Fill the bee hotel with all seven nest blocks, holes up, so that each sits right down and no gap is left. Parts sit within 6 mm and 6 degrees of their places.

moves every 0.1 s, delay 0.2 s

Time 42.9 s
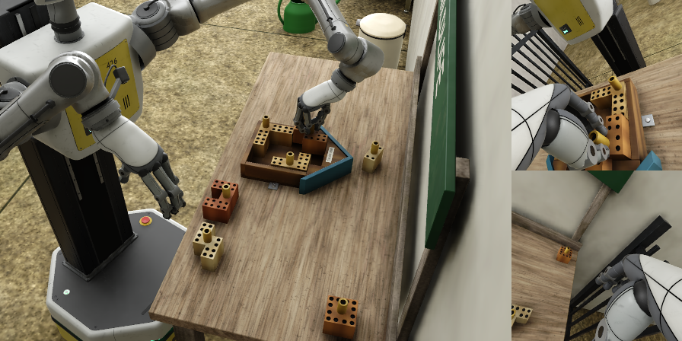C544 R452670414500600500582500443104t509490633i525612635m507613635r489613631e365649381 L535724523500600500598501520011t516463635i526436635m507436636r489460567e519650596

L499504501
L499505501
L499505501
L499504500
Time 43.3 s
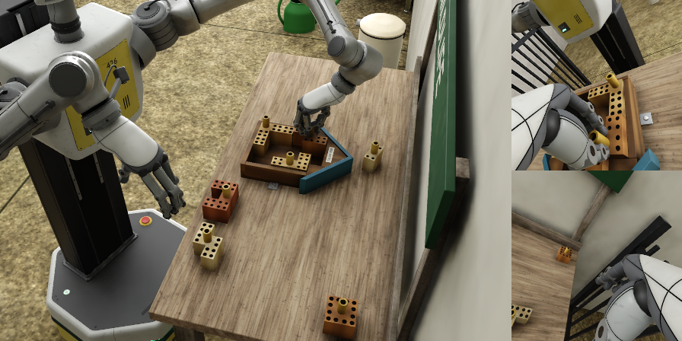C544 R452670414500600500582500443104t509490633i525612635m507613635r489613631e365649381 L535726523499600500598501520011t516463635i526436635m507436636r489460567e520651596

L499504500e502501495
Le501499496
L499499500
L499499501
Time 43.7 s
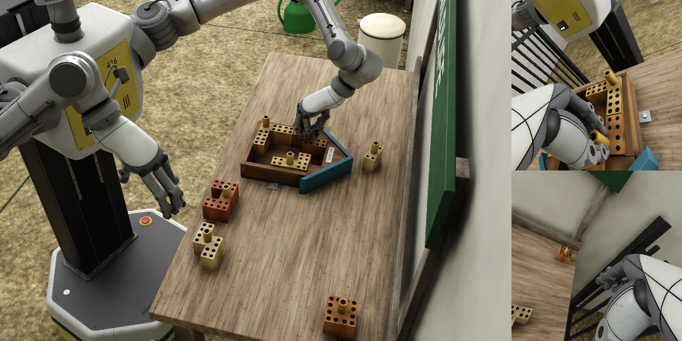C544 R452670414500600500582500443104t509490633i525612635m507613635r489613631e365649381 L535729523499600499598501520011t516463634i526436635m507436635r489460567e520652596

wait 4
Lr500501501
L499500501t501495499i500502499m500503499r500501500
Lt500501500i500499500m500499500r500499500
Lr500499499
L500498500m500499500
L500494500t500501500i500499500m500499500
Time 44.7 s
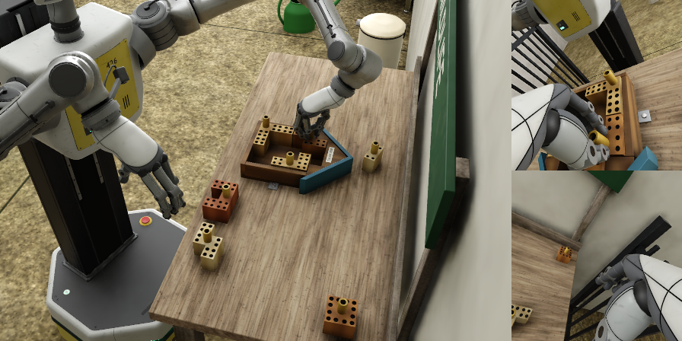C544 R452670414500600500582500443104t509490633i525612635m507613635r489613631e365648381 L535729523500600499598501520013t516464635i526435635m507435636r489460567e520651596

L499487500i500498500m500499500
L498478500t499505500i500494500m500495500r500500501
L497473499t499506500m500494500r500498503
L493480495t499504500m500496500
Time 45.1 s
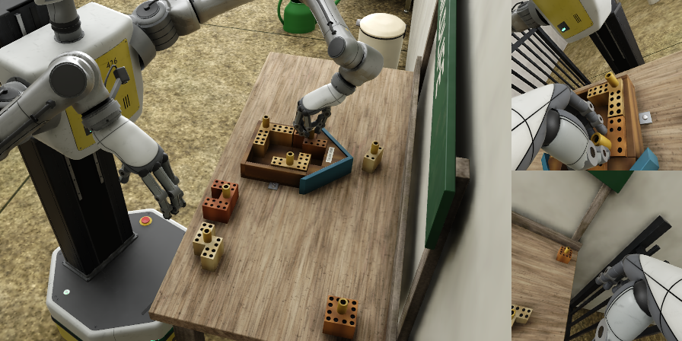C544 R452670414500600500582500443104t509490633i525612635m507613635r489613631e365648381 L535726523500600500598501520016t516465635i526433635m507433636r489460567e520650596

L486490488500501500500r500498503
L476497478500502500500r500498502
L468499470500502500500e505498480
L462499466500502500500e505495475
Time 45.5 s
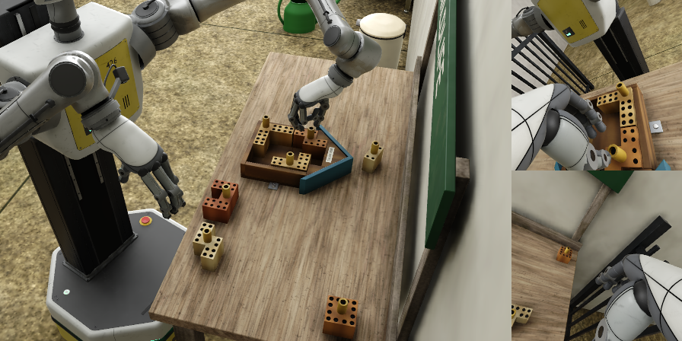C544 R452670414500600500582500443104t509490633i525612635m507613635r489613631e365648381 L531719520500600499598500520026t515470635i526429635m507428636r489458570e519648596

L460499464500502500500e505495472
L460499464500503500500e505497470
L461499464e505499467
L461499464499502501500e504499466
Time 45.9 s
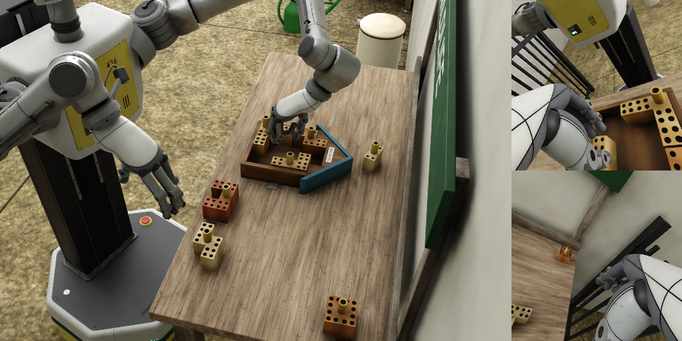C544 R452670414500600500582500443104t509490633i525612635m507613635r489613631e365648381 L516719505500600500599500517026t515470635i526428635m507428636r489457571e521646588

L460499464499502501500e502497464
L460499464499503500500e501497462
L460499465e500499460
L461499465499502500500e498499460
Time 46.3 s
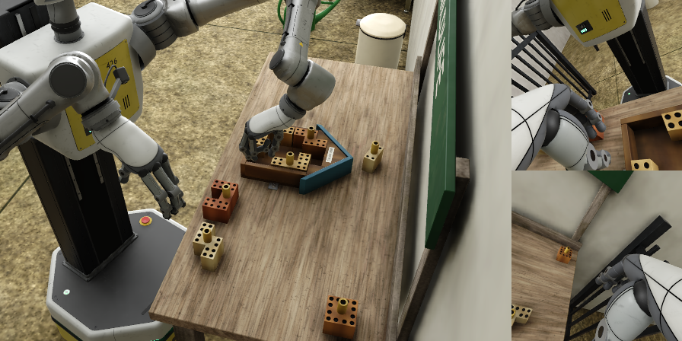C544 R452670414500600500582500443104t509490633i525612635m507613635r489613631e365649381 L500719490500600501599500513026t515470635i526428635m507428636r489456571e522644574

L463500467499502500500e497500460
L471502473499502500500e497502466
L480504481e497502475
L489508492
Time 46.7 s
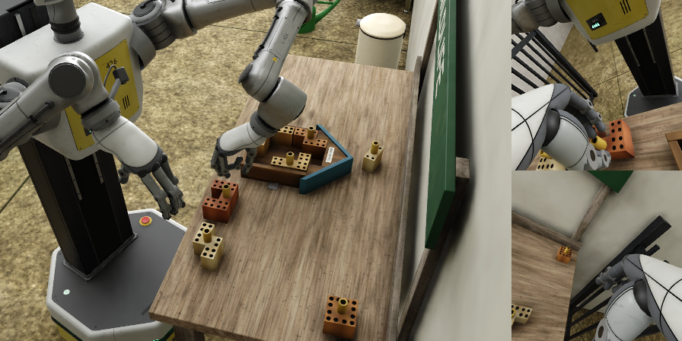C544 R452670414500600500582500443104t509490633i525612635m507613635r489613631e365649381 L485719476501600501600499510026t515470635i526428635m507428636r489456571e521643558

L496508498
L499505501
hold
hold
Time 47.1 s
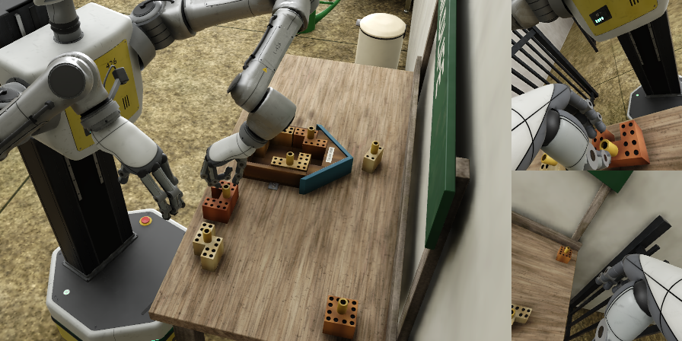C544 R452670414500600500582500443104t509490633i525612635m507613635r489613631e365649381 L481722472500600500600500509026t515470635i526428635m507428636r489456571e520643551

hold
L500507500500501500500t501495500i500504500m500505500
L500516500t501493500i500505500m500506500
L500520500i500506500m500506500
L499518500t501494500i500506500m500506500
L499511501t501494500i500506500m500506500
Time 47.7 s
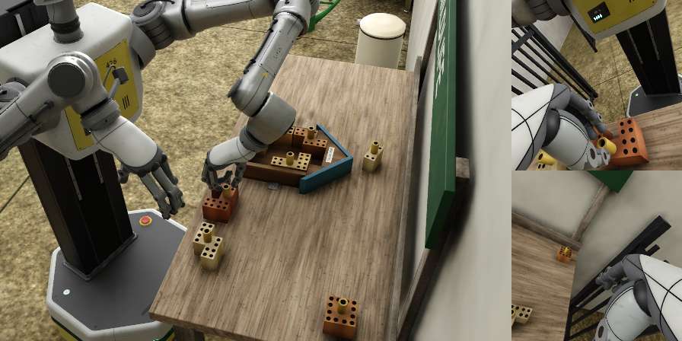C544 R452670414500600500582500443104t509490633i525612635m507613635r489613631e365649381 L481726472500600500600500508018t516467635i526432636m507432636r489456571e521646550

Lt500499499i499501499m500507499
Lt501493498i499503499m500503498
Lt501488496i498505498m500504497r500500497
Lt501487496
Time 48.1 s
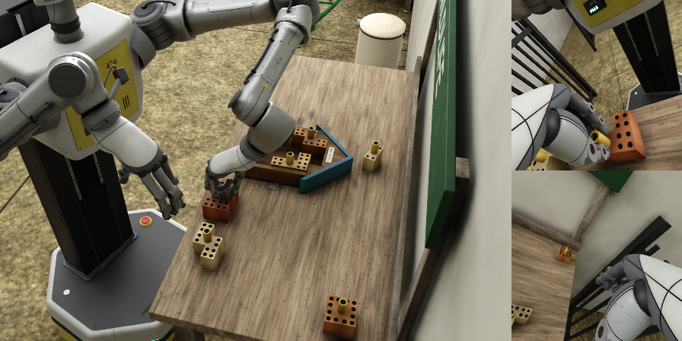C544 R452670414500600500582500443104t509490633i525612635m507613635r489613631e365649381 L481731471500600500600500508012t516464636i526436636m507437637r489456571e521649549

Lt501488496r500500497
Lt501489497r500500497
Lt501489497r500500497
Lr500502499
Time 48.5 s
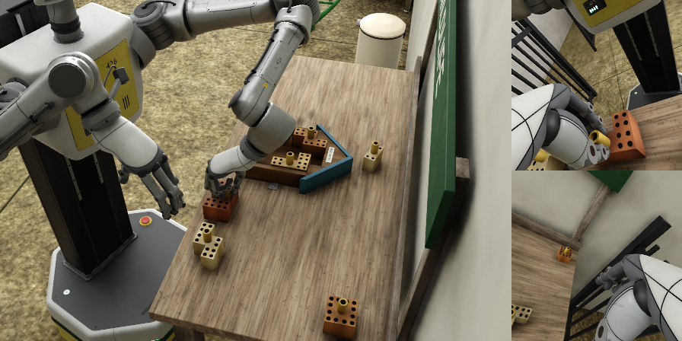C544 R452670414500600500582500443104t509490633i525612635m507613635r489613631e365649381 L481731471500600500600500508011t516463635i525435636m507437636r489456568e521649549

Lr500502499
hold
Lr500502500
hold
Lr500501501
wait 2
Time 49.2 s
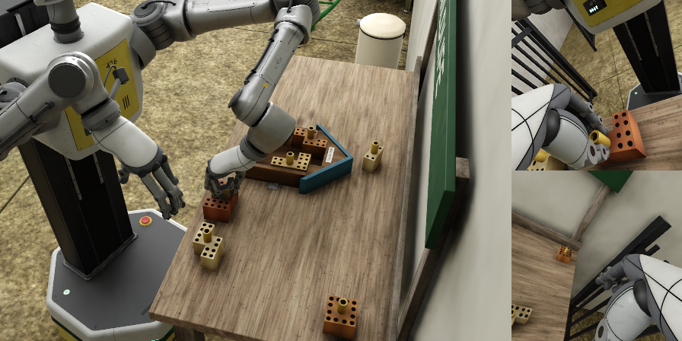C544 R452670414500600500582500443104t509490633i525612635m507613635r489613631e365649381 L481731471500600500600500508011t516463635i525435636m507437635r489460566e521649549

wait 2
L499494502e499497499
L500486502500499500500e498492502
L504471505500496500500e497484510
L509459509500492500500e497479522
L515452514500486500500e496476533
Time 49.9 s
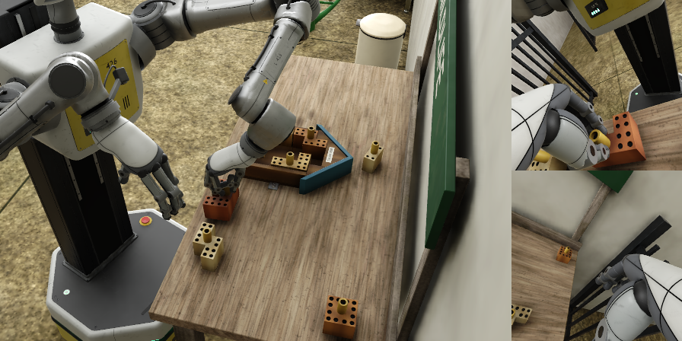C544 R452670414500600500582500443104t509490633i525612635m507613635r489613631e365649381 L481727472500600500600500509011t516463635i525435636m507437636r489460566e521647550

L520453518500482500500e495477539
L522463519500480500500e495482540
L523477519500480500500e495487537
L523490519500480500500e496493534
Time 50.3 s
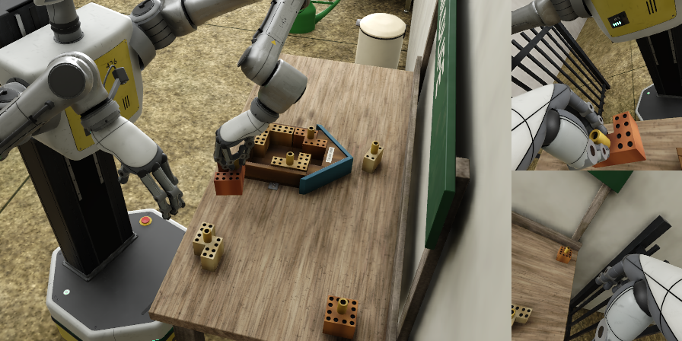C544 R452670414500600500582500443104t509490633i525612635m507613635r489613631e365649381 L488709477500600500595500530011t516463635i525435636m507437636r489460566e519637563

L523496519500480500500e496497533
L522499519500480500500e495497531
L521499520500480500500e493496530
L521498519500480500500e492496529
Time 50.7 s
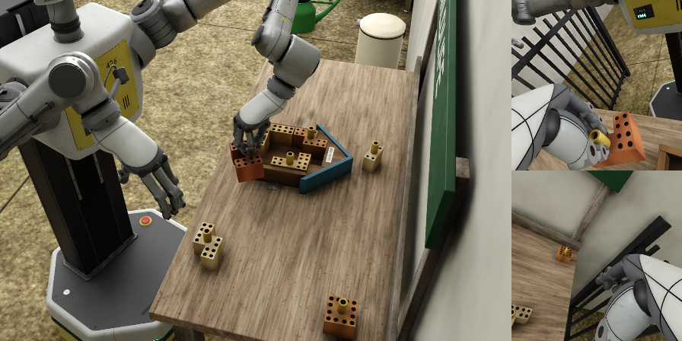C544 R452670414500600500582500443104t509490633i525612635m507613635r489613631e365649381 L497705485500600500583500556011t516463635i526435636m507437636r489460566e517633578

L522498519500480500500e492498528
L522498519500480499500e492498527
L522498519500480499500e491497525
L521499519500480500500e490498524
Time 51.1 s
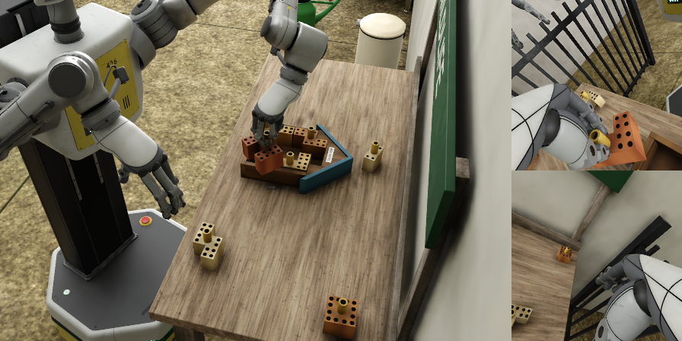C544 R452670414500600500582500443104t509490633i525612635m507613635r489613631e365649381 L507705492500600500563500577011t516463635i526435636m507437636r489460566e514632591

L522499518500480500500e490498522
L521499518500480499500
L522498519500480499500
L522498519500480499500
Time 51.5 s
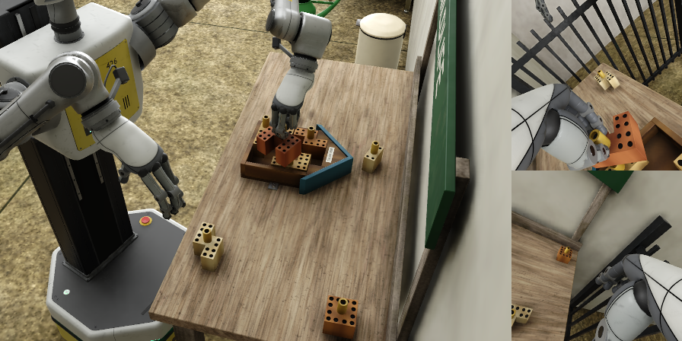C544 R452670414500600500582500443104t509490633i525612635m507613635r489613631e365649381 L516706500500600500539500592011t516463635i526435636m507437636r489460566e509631602

L521498519500480500500
L521498518500480500500
L520499517500482499500e492499513
L514501513500486499500e494499508
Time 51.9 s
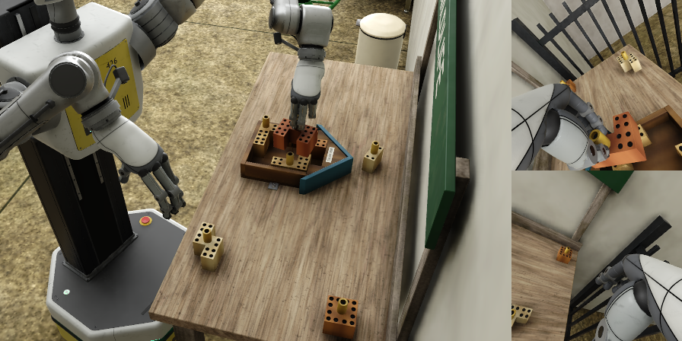C544 R452670414500600500582500443104t509490633i525612635m507613635r489613631e365649381 L526705507500600500511500599011t516463635i526435636m507437636r489460566e505631612

L508505508500492499500e498500503
L503514504500496499500
L500521501
L499519500
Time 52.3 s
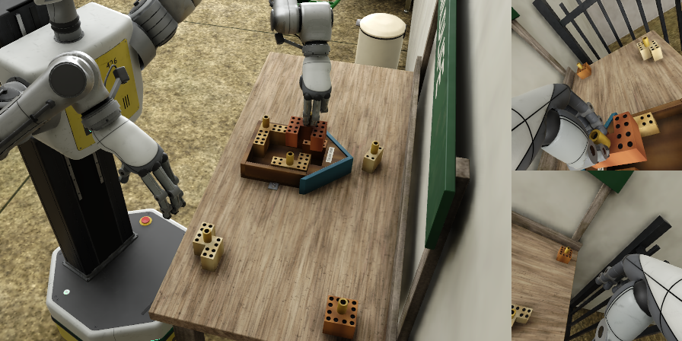C544 R452670414500600500582500443104t509490633i525612635m507613635r489613631e365649381 L531707512500600500493500600011t516463635i526435636m507437636r489460566e502631616

L499512500500500500500
hold
L498500501
hold
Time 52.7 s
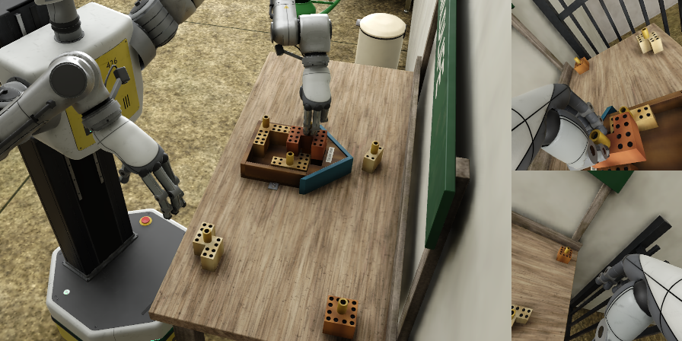C544 R453670414500600500582500443104t509490633i525612635m507613635r489613631e365649381 L532715512500600500492500600011t516463635i526435636m507437636r489460566e504633615

hold
hold
hold
L499498499
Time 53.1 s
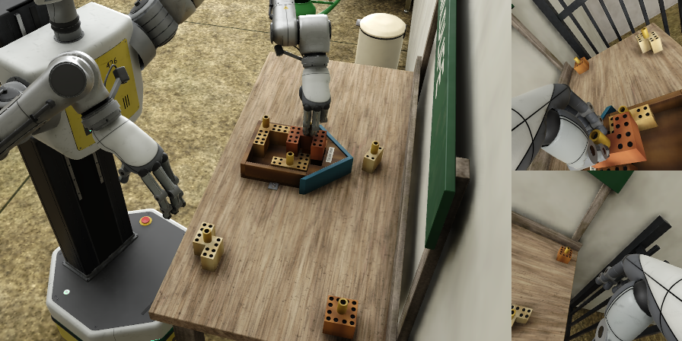C544 R452670414500600500582500443104t509490633i525612635m507613635r489613631e365649381 L531715512500600500493500600011t516463635i526435636m507437636r489460566e504633615

hold
hold
hold
L499499500499500500500
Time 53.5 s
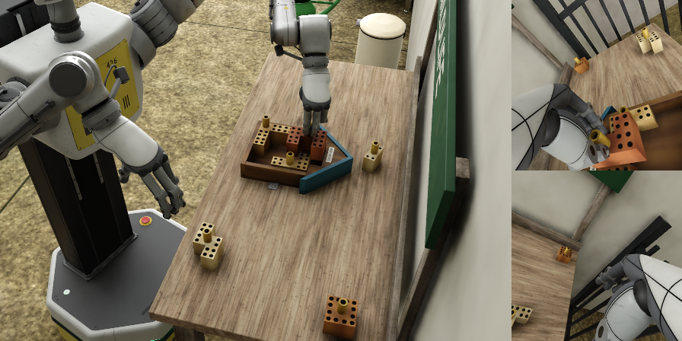C544 R452670414500600500582500443104t509490633i525612635m507613635r489613631e365649381 L531715512500600500493500600011t516463635i526435636m507437636r489460566e504633615

L499500501497500501500
L499500502495500502500
L500500502494501503500
L500501501496501502500
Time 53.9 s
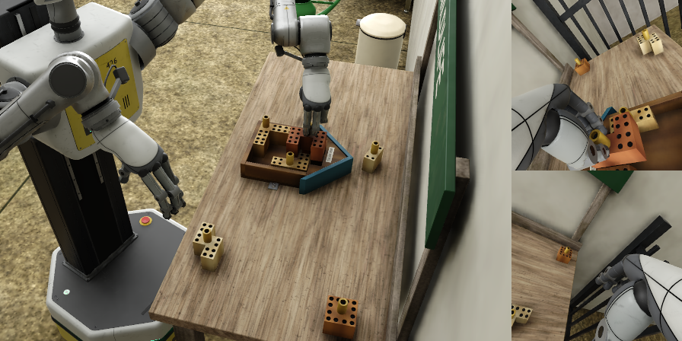C544 R452670414500600500582500443104t509490633i525612635m507613635r489613631e365649381 L531715512499600498493502600011t516463635i526435636m507437636r489460566e504634615

L499503500498500501500
L498504500
L498504500
L498504500
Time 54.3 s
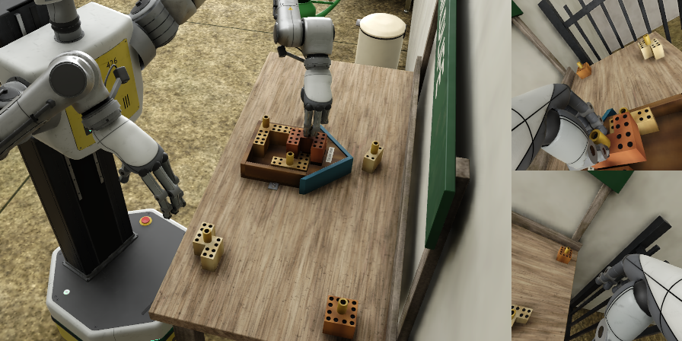C544 R452670414500600500582500443104t509490633i525612635m507613635r489613631e365649381 L532716512497600493493507600011t516463635i526435636m507437636r489460566e504636617

L499504501
L499504501
L499505500
L498505500
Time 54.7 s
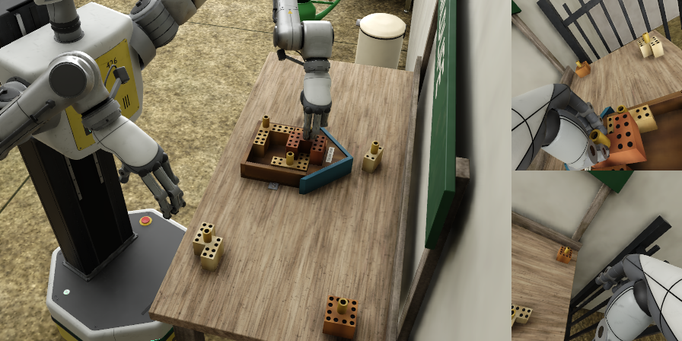C544 R452670414500600500582500443104t509490633i525612635m507613635r489613631e365649381 L532719512497600493493507600011t516463635i526435636m507437636r489460566e505636617

L499504500e503498494
L499504500
L499504500
L499505500
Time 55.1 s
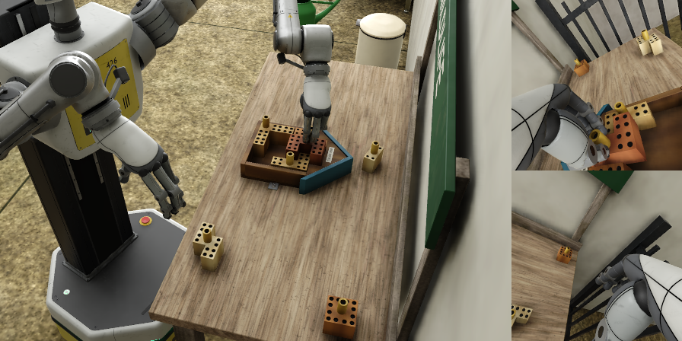C544 R452670414500600500582500443104t509490633i525612635m507613635r489613631e365648381 L532721512497600493493507600011t516463635i526435636m507437636r489460566e505636616

L499504500
L499504500e504506497
L498504500e504508499
L499505500e504507498
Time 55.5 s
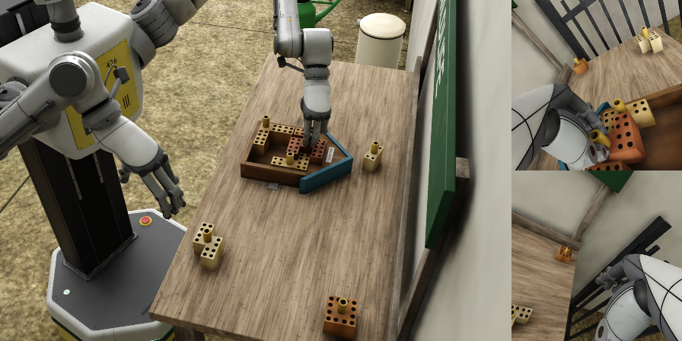C544 R452670414500600500582500443104t509490633i525612635m507613635r489613631e365648381 L532724512497600493493507600011t516463635i526435636m507437636r489460566e506636615

L499504500
L499504500
L499504500
L499504500
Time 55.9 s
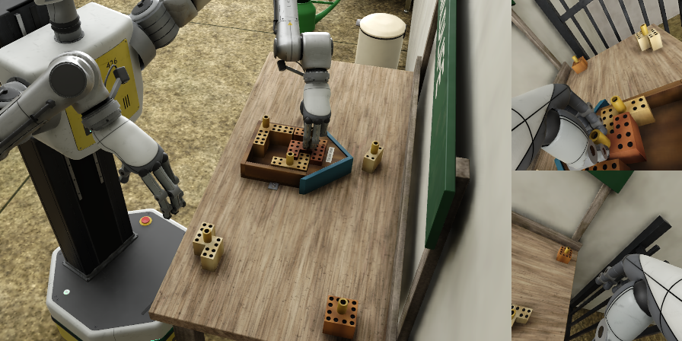C544 R452670414500600500582500443104t509490633i525612635m507613635r489613631e365649381 L532726511497600493493507600011t516463635i526435636m507437636r489460566e507639615

L499505500
L499504500
hold
hold
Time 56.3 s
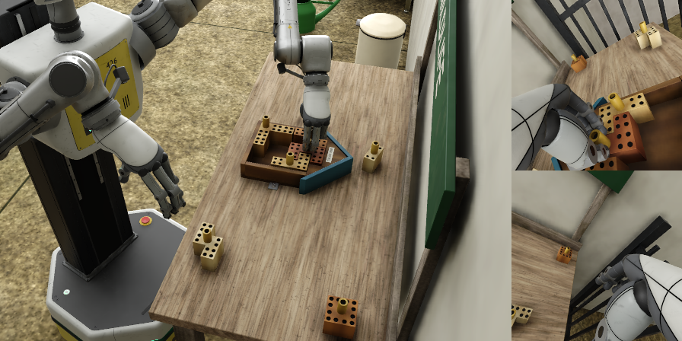C544 R452670414500600500582500443104t509490633i525612635m507613635r489613631e365649381 L532729511497600493493507600011t516463635i525435636m507437635r489460566e508640614

L498501500t501492498i499504499m500503499r500501501
Lt500497500i500501500m500501500
Lt500501500i500499500m500499500r500499500
L499499500r500499499
L499493500i500499500m500499500
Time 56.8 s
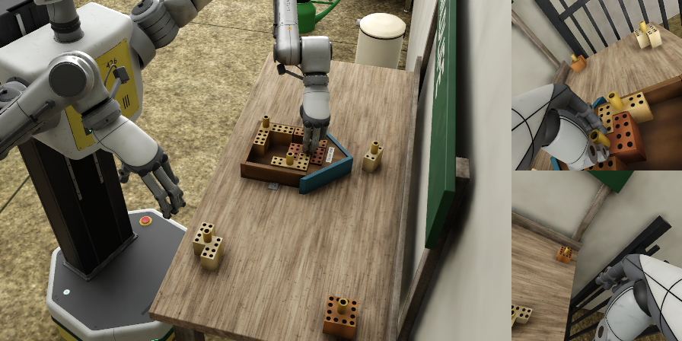C544 R452670414500600500582500443104t509490633i525612635m507613635r489613631e365649381 L532729511497600493493507599011t516464635i525435636m507437635r489461567e508640614

L499485500t500500499i500499500m500499500
L498477500t500502500i500497500m500497500
L498474497t499506500i500494500m500493500r500499502
L499481488501499500500t499507500i500495500r500498503
